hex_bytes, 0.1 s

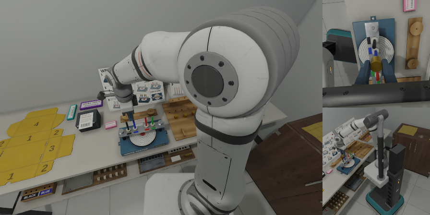R -146 467 374, 1 100 1, -27 -1 96, 25. Base. Camera 1544, 0 74 68, 100 0 0

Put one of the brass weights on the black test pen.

8168007FE800800800D7E800800800
